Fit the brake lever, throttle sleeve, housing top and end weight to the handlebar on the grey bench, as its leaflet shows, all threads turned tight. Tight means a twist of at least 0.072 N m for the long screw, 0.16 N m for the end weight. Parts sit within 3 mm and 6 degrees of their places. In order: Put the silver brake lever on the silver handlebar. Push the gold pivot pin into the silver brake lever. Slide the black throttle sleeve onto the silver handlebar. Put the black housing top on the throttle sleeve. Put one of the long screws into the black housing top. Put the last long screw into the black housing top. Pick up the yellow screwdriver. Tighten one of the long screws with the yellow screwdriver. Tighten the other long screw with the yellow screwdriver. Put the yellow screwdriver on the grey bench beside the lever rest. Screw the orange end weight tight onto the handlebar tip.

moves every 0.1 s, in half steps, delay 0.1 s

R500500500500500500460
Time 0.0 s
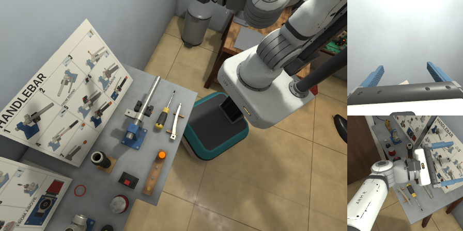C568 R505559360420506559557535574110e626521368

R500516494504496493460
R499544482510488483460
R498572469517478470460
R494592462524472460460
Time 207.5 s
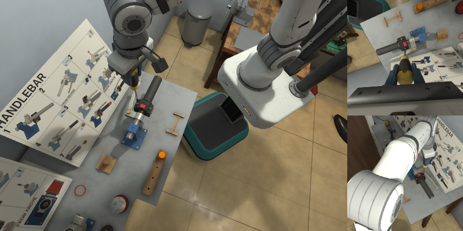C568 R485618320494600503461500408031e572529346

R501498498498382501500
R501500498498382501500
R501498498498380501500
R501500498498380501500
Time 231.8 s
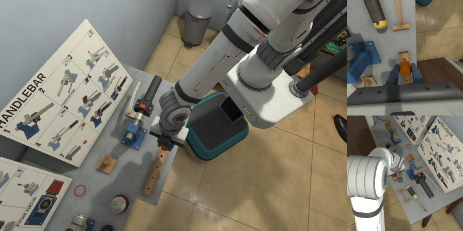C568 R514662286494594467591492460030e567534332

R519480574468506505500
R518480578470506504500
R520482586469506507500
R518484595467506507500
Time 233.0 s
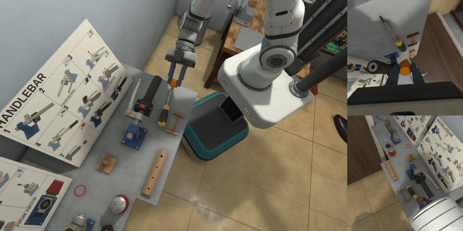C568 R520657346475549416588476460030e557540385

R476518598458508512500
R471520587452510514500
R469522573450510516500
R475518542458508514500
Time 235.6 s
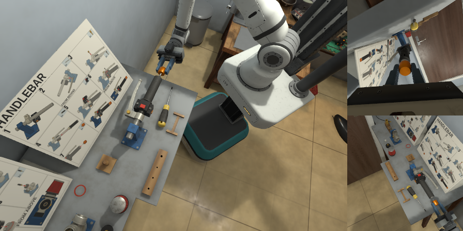C568 R510663358463499407589470465030e538571407

R496500493
R497500490
R497500490
R498500492
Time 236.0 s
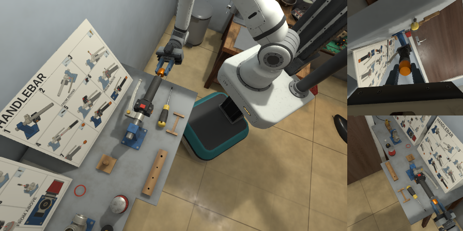C568 R509663356463499407589470465030e537571406

R497500488
R497500488
R499502488
R499502488
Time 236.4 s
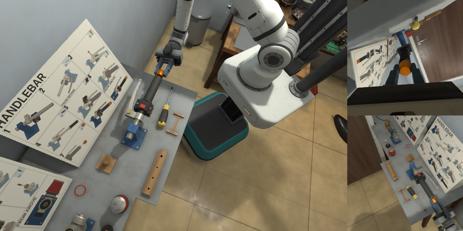C568 R508663355463499407589470465030e536571404

R499500498
R501500498
hold
hold
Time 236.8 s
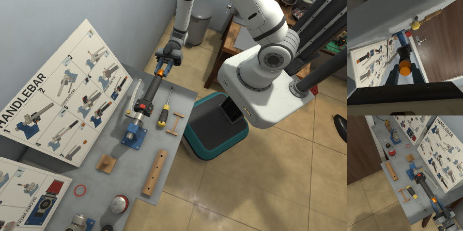C568 R508663355463499407589470465030e536571404

hold
hold
R501502498498500492504
R501502498483498455500
R501502496467498414500
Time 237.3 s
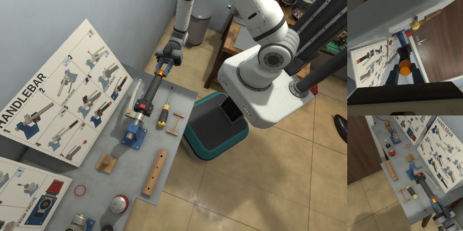C568 R508663355463499407587464465030e536571404

R501502496459498393500
R501502496458498387500
R501502496455498386500
R501502496455498386500
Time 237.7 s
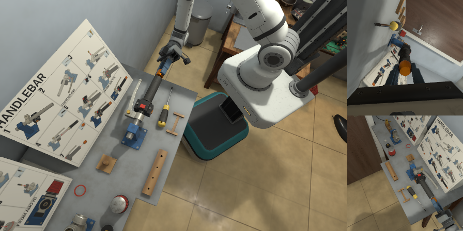C568 R508663355462500408534407486030e537570404

R503502495456498388500
R503502495456498388500
R503502495453498386500
R503502495453500386500
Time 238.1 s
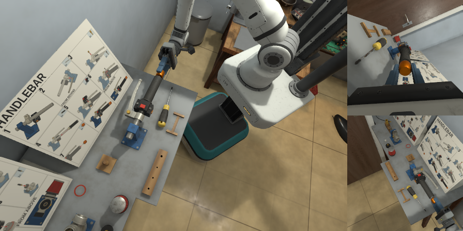C568 R508663355462502408454413517030e537569404

R503502495456500388500
R503502495456500388500
R503502495456500388500
R503502495456500388500
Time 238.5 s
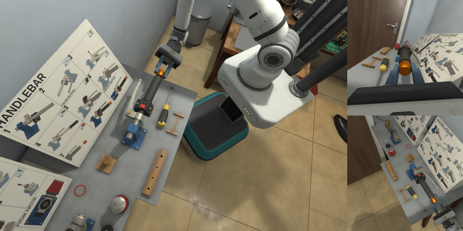C568 R508663355463502407408483536030e537569404

R503502495455500386500
R503502495455500386500
R503502495455500386500
R503502495456500388500
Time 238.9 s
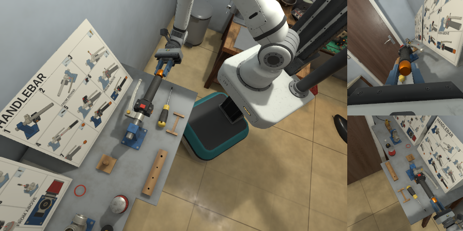C568 R508663354464502407430566528030e537569404

R503500495456500388500
R503500495455500386500
R503500495455500386500
R503500495456500388500
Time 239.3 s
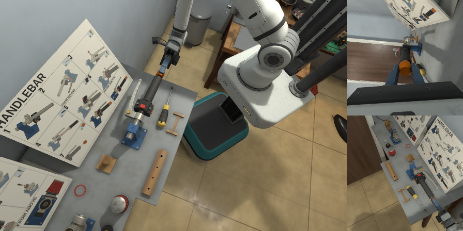C568 R508663354465501406514599496030e537570404

R503500495458500387500
R501500496457500385500
R501500496455500386500
R501500496460500395500
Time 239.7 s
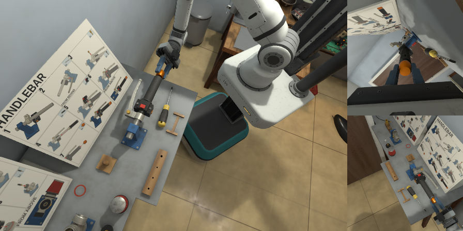C568 R508663354464500407574560472030e536570404

R501502496475500432500
hold
hold
hold
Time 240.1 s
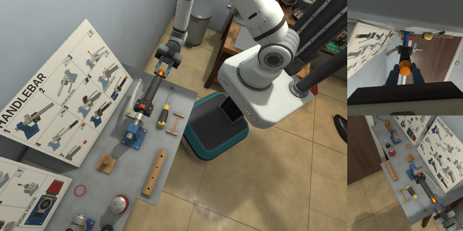C568 R508663354464500407591522465030e536570404

R500500500500500500500
hold
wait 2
R499500498500500500510
R501500498499500498508
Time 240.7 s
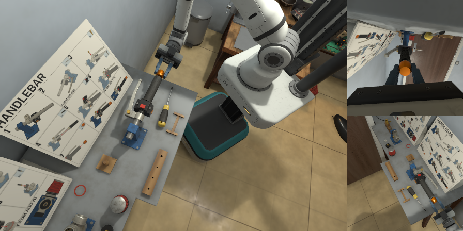C568 R508663354464500407591522465030e536570404

R503502497
hold
R500500500507500517500
R500500500522500556500
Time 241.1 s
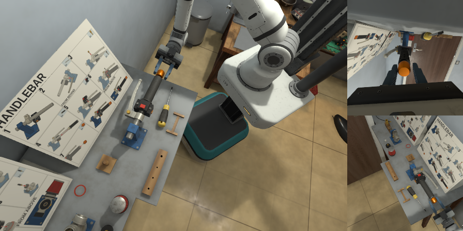C568 R508663354464500407591523465038e536570404

R500500500535500588500
R500500500539500601500
R502500499539498603500
R502500499541500603500
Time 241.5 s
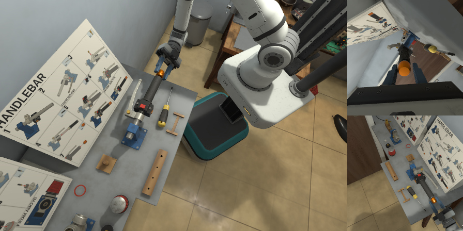C568 R508663354465500406557579479038e536570404

R500500500541500603500
R500500500539500603500
R500500500540500605500
R500500500542500605500
